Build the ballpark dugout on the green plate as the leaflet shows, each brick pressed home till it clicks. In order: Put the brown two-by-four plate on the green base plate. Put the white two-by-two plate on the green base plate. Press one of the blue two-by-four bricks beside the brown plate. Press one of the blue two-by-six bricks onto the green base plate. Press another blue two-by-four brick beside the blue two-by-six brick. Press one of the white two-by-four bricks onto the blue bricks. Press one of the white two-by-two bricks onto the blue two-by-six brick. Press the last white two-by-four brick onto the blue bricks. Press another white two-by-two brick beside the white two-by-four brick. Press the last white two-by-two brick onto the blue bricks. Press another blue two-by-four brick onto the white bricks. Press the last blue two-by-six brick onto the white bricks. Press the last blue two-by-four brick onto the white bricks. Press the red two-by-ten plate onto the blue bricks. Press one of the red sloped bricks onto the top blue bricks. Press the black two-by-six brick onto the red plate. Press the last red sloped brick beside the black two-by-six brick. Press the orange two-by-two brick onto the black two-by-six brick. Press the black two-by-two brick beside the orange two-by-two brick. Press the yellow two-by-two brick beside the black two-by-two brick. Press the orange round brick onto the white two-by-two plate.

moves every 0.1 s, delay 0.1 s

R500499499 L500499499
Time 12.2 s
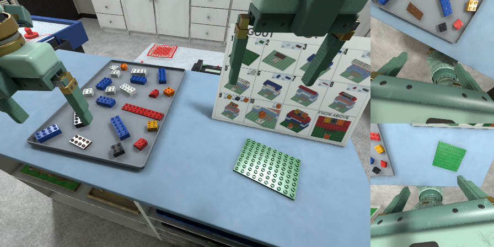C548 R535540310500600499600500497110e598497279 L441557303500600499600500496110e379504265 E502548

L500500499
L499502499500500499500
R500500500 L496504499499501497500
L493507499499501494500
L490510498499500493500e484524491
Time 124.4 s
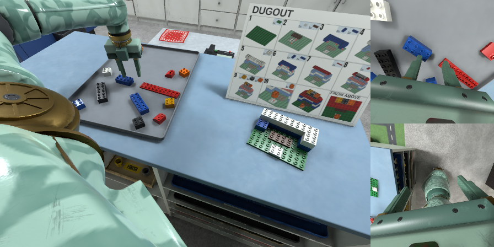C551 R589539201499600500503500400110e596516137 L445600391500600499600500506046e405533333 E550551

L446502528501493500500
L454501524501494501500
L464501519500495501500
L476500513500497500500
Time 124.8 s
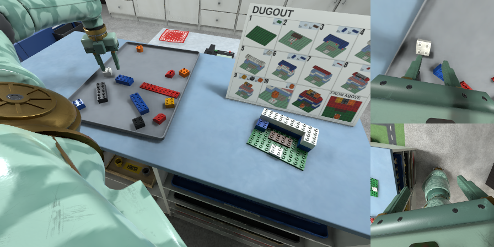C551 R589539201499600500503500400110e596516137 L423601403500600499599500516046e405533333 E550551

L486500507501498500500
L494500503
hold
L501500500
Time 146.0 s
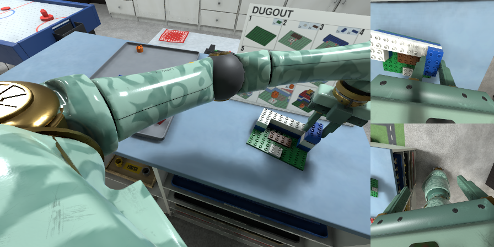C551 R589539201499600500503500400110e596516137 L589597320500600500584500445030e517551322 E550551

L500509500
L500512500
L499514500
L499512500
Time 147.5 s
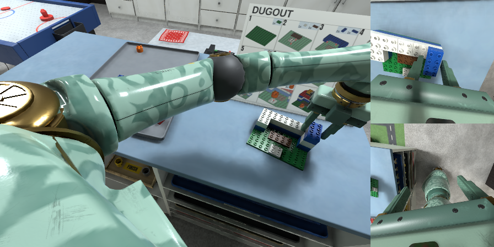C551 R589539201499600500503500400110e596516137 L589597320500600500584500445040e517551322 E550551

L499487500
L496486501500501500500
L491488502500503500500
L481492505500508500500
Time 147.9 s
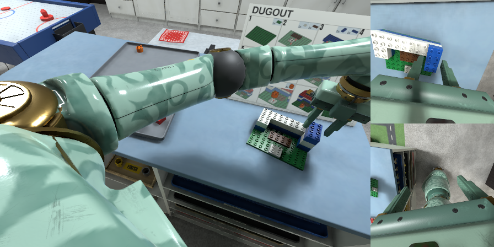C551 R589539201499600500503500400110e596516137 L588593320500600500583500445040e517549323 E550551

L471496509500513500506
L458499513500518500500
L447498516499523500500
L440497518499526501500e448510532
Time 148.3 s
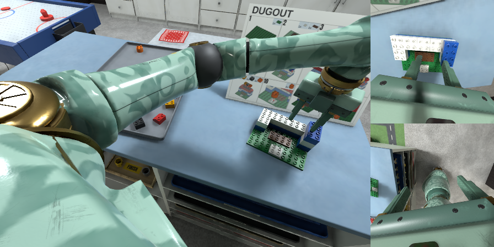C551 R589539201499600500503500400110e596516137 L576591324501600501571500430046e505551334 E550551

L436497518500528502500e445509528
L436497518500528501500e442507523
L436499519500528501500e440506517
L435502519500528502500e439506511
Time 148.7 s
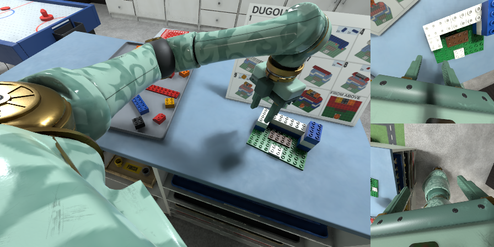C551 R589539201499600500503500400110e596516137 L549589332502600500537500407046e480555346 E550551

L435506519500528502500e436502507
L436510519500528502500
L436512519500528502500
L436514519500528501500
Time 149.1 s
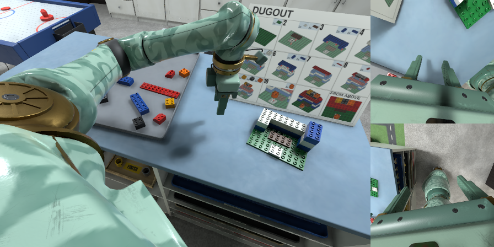C551 R589539201499600500503500400110e596516137 L521592340501600500495500400046e451558349 E550551

L435515519499528501500
L434514519500528502500
L436511518500528501500
L440507517500528501500e454405476
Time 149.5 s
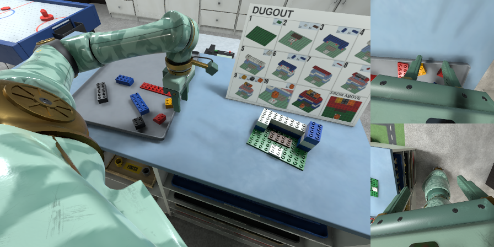C551 R589539201499600500503500400110e596516137 L492598349500600499454500411046e421552342 E550551

L444503517501527500500e474409474
L451501517501522499500e482439473
L458500514501518500500
L470500508500513500500
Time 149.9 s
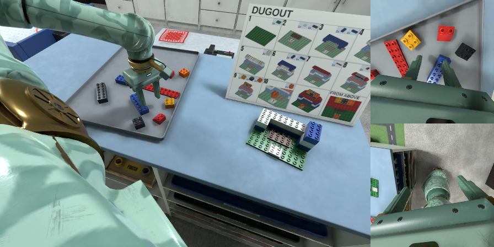C551 R589539202499600500503500400110e596516137 L468601356500600500424500435046e406517331 E550551

L482499505500508500500
L491500502
hold
hold
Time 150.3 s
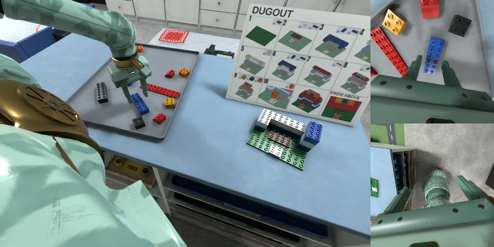C551 R589539201499600500503500400110e596516137 L459601359500600500416500446046e403512326 E550551

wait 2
L500499500
L500500500
L500501500
L500505500
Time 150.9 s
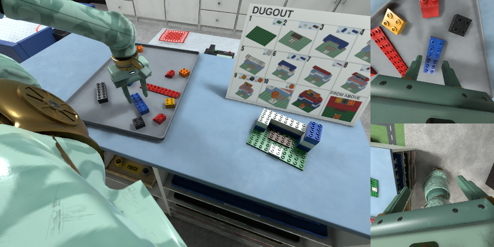C551 R589539201499600500503500400110e596516137 L459601359500600500416500446046e403512326 E550551

L499511499
L499514499
L500512499
L500507499
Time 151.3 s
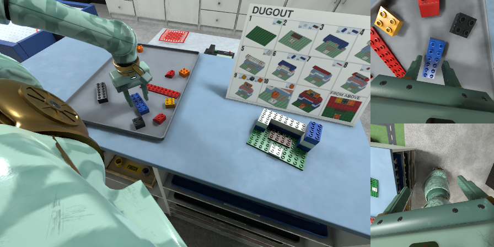C551 R589539201499600500503500400110e596516137 L459606359500600500416500446046e404514328 E550551

L499503500
L500501500500501500460
L500500500500501500460
L500500499500500500460
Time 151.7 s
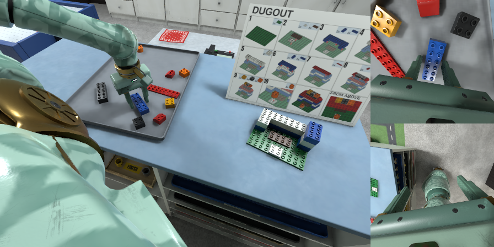C551 R589539201499600500503500400110e596516137 L459607359500600500415500447031e404515328 E550551

L500499499500499500490
L500499500500500500490
L499500500500500500490
L501497499
L505490498
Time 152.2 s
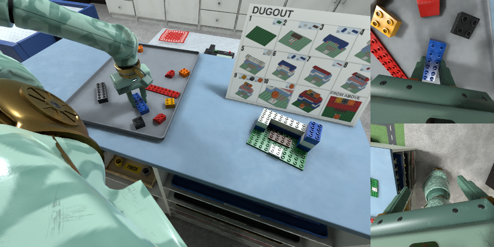C551 R589539201499600500503500400110e596516137 L459607359500600500416500446030e404515328 E550551

L513484497500499500500
L523480495500497500500
L536482492500496500500
L549489488499496500500
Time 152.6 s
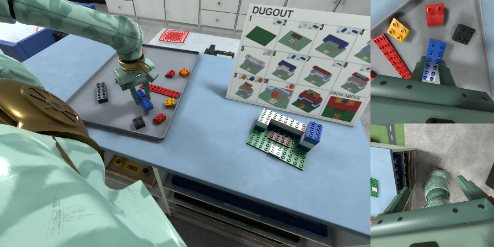C551 R589539201499600500503500400110e596516137 L465601358500600500417500444030e405515329 E550551

L554493487499494500500
L552492488500493500500e536593525
L551490489500494500500e550571521
L560485487501495500500
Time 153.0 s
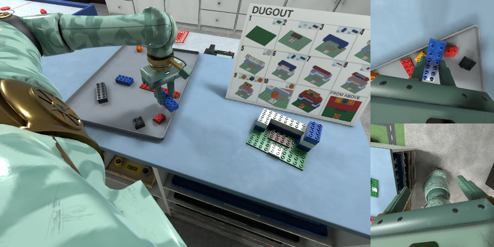C551 R589539201499600500503500400110e596516137 L486597352500600499422499437030e415545340 E550551

L564483486501494500500
L565483485501494499500
L565485485500494499500
L565490485500494499500e565491505
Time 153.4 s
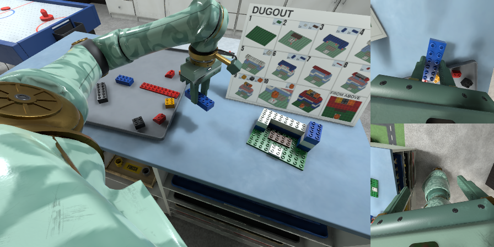C551 R589539201499600500503500400110e596516137 L514590346499600500428499431030e445557349 E550551

L564495485500493499500e563493498
L564499485500493499500e562500491
L563503485500493499500e561503484
L563505485500493498500e559503478
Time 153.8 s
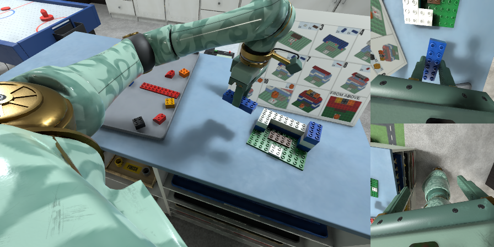C551 R589539201499600500503500400110e596516137 L542587340499600500435499424030e474554348 E550551

L560504486500494498500e556502474
L551503488500495499500e548501473
L542502490501495498500
L529503494
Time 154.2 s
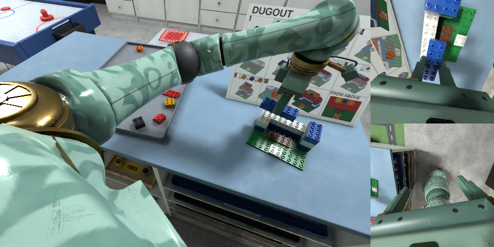C551 R589539201499600500503500400110e596516137 L568589334498600499442498419030e499553337 E550551

L517503496500498499500
L507502498
L502501500
hold
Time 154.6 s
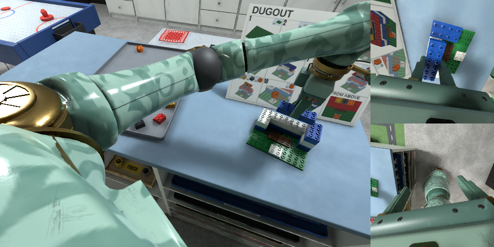C551 R589539201499600500503500400110e596516137 L577589332499600500445500417030e507553331 E550551

hold
L498504501
L497508501
L498511500
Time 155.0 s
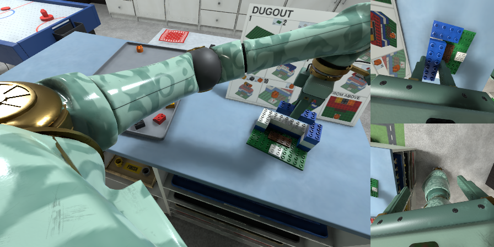C551 R589539201499600500503500400110e596516137 L577590332500600500445500417030e507553331 E550551

L499512500
L500510499
L501507499
L501505499
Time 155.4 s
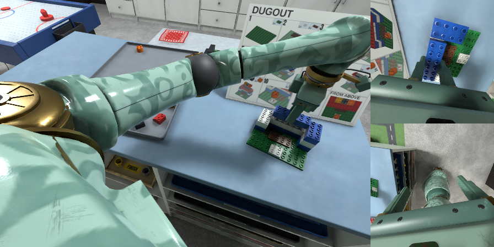C551 R589539201499600500503500400110e596516137 L577595332500600500445500417030e506556331 E550551

L500504500
L499506500
L499511500
L499515500
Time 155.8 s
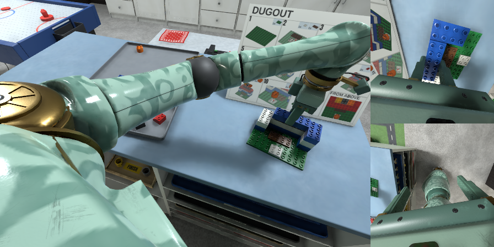C551 R589539202499600500503500400110e596516138 L578597332500600500445500417030e507558330 E550551

L499518500
L499517500
hold
hold
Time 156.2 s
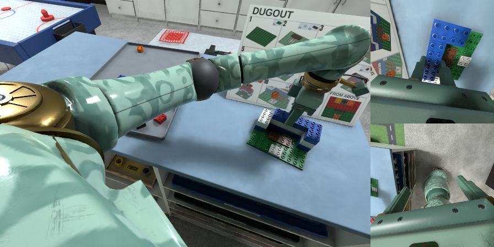C551 R589539202499600500503500400110e597516138 L578598333501600500445501417030e507558330 E550551

L499508500
L499501500499500501510
L499499500
L499499499500500500500
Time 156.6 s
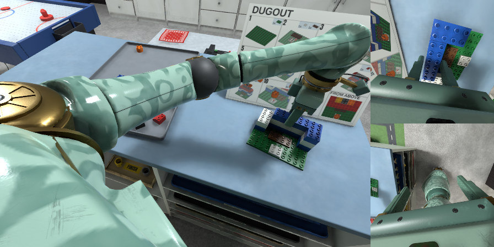C551 R589539201499600500503500400110e596516137 L577597332500600500445500417040e506558330 E550551

hold
hold
hold
L500498500
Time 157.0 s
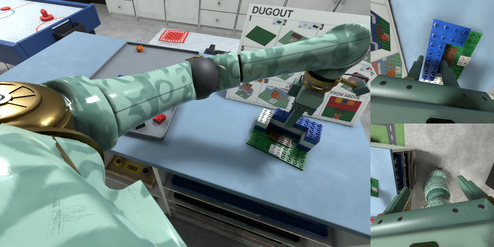C551 R589539201499600500503500400110e596516137 L577597332500600500445500417040e506558330 E550551

L500492500
L499487500
L495486502500499500500
L490488503500497500500
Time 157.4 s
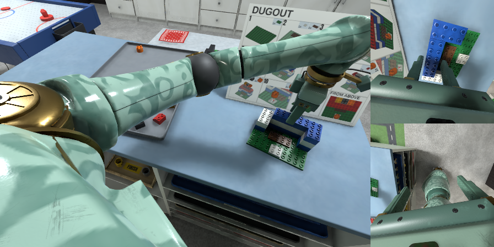C551 R589539201499600500503500400110e596516137 L577594332500600500445500417040e507556331 E550551

L481492508500493500500
L470497513500489500538
L458499518500484500500e460502525
L448498522499481500500e450500527
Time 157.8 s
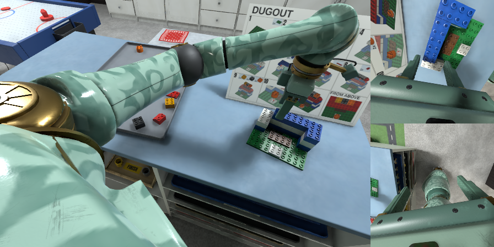C551 R589539201499600500503500400110e596516137 L567591336501600501456501410070e499554338 E550551

L442497525499479501500e444496526
L439498526499477501500e441494521
L438499526499477501500e438492516
L438500526499478501500e439493510
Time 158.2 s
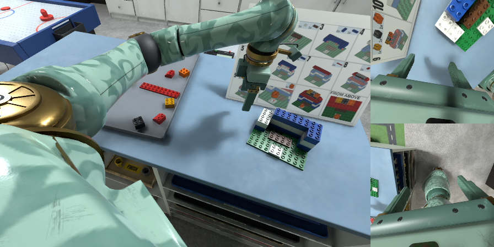C551 R589539201499600500503500400110e596516137 L542590348501600500488501401078e474553348 E550551

L438503526499477501500
L439505526499477501500
L438506526500477500500
L438508526500477500500
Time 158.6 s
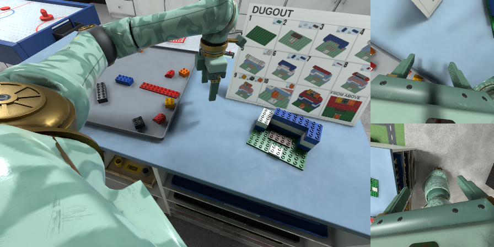C551 R589539201499600500503500400110e596516137 L515591359500600500522500403078e447550351 E550551

L439509526499478501500
L439510526500478501500
L439510526500477500500
L439510526500478500500
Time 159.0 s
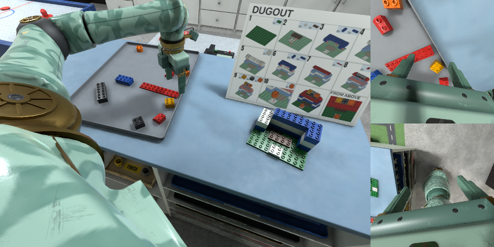C551 R589539201499600500503500400110e596516137 L488596371500600500555500416078e423544344 E550551

L440509526500478501500
L440508526500478501500
L441505525500478500500
L443503524500479500500
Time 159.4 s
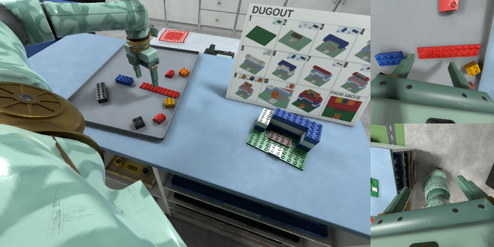C551 R589539201499600500503500400110e596516137 L461600382500600499580500440078e408534336 E550551

L451501521501482500500
L462500516501486500500
L474500510500491501500
L484500506500494501500
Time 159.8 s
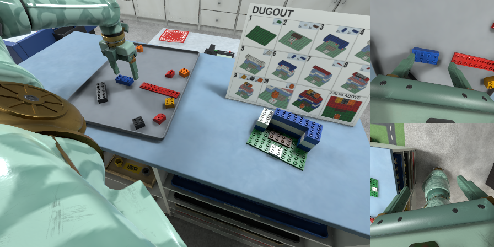C551 R589539201499600500503500400110e596516137 L441600391500600500592500462078e404528331 E550551

L493500503
hold
hold
hold
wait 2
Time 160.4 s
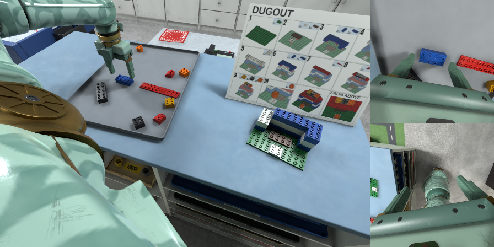C551 R589539201499600500503500400110e596516137 L439601392500600500594500465078e403528331 E550551

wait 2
L501501499
L501503499
L500509499
L499514500
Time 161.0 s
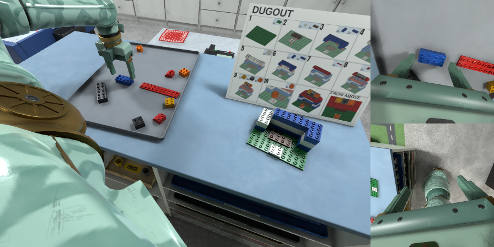C551 R589539201499600500503500400110e596516137 L439602392500600500594500465078e404528331 E550551

L499513500
L499509499
L500504499
L500501500500500499460
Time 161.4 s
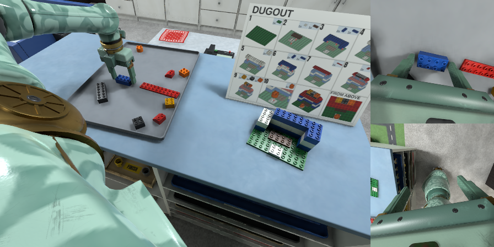C551 R589539201499600500503500400110e596516137 L439607392499600500594500465078e404529332 E550551

L500500500500500499460
L500500500500500500460
L500500500500500500490
L500500500500500500490
L500499499500500500490
hold
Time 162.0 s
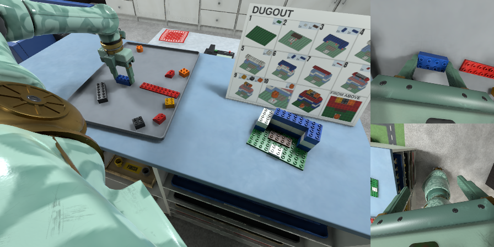C551 R589539201499600500503500400110e596516137 L439607392500600500594500465062e404530332 E550551

L503496498500502500500
L509491496500504500500
L519484492501508500500
L529480487500512500500
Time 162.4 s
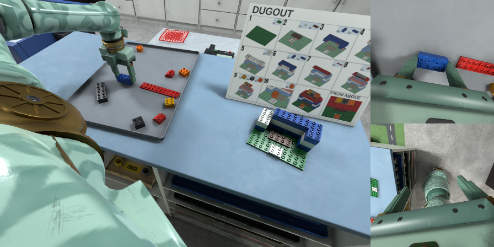C551 R589539201499600500503500400110e596516137 L442604391500600500592500461062e404529332 E550551

L541483481500517500500
L550488477500521500500
L556491475499523500500
L558492474499524500500
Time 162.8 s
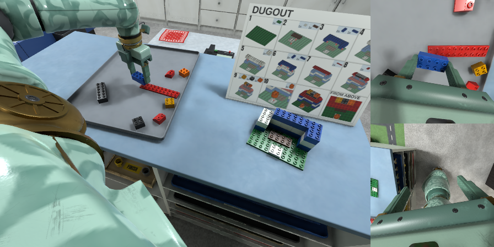C551 R589539201499600500503500400110e596516137 L461598382500600500577500437062e406531334 E550551

L559491474500525500500
L559489474500525500500e533524520
L560488474500524500500e540524520
L560488474500524500500e546522519
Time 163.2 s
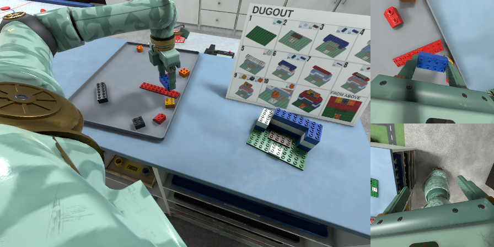C551 R589539201499600500503500400110e596516137 L488593370500600500548500412062e418541342 E550551

L559491473499525500500e551518517
L558492474500525500500
L559493473500524500500
L559495473500524499500
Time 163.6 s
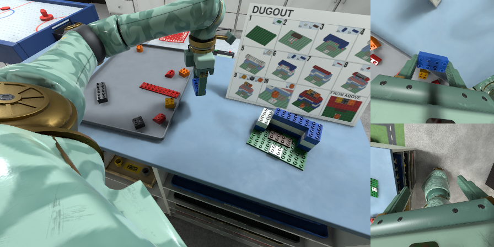C551 R589539201499600500503500400110e596516137 L514589359499600500512500401062e440549350 E550551

L559497473500525499500
L558498474500525499500
L558500474500524499500e559508489
L555502475500523499500e557511483
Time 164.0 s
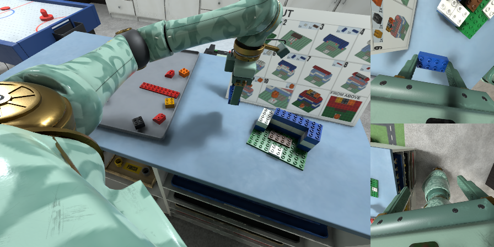C551 R589539201499600500503500400110e596516137 L540588347499600500473500404062e467552350 E550551

L547502479500519499500e548509482
L537501483500515499500e537506484
L524502489501510499500e524505488
L514502494501506499500
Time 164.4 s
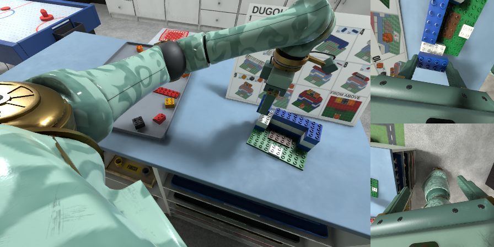C551 R589539201499600500503500400110e596516137 L559589338499600499448499415062e489555343 E550551

L506502498500503499500
L501501499
hold
hold
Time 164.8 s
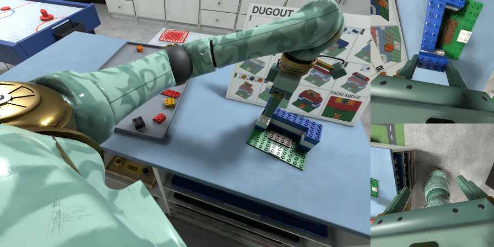C551 R589539201499600500503500400110e596516137 L562590337500600500445500417062e493556340 E550551

hold
hold
L499499501
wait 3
L499503500
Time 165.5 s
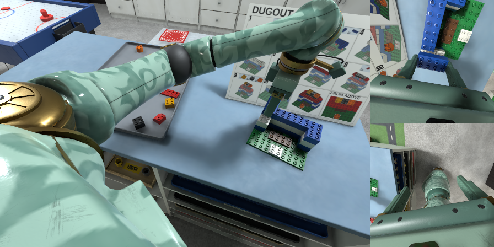C551 R589539201499600500503500400110e596516137 L562590337500600500445500417062e493556341 E550551

L498507500
L498510500500500501500
L499512500
L501510499
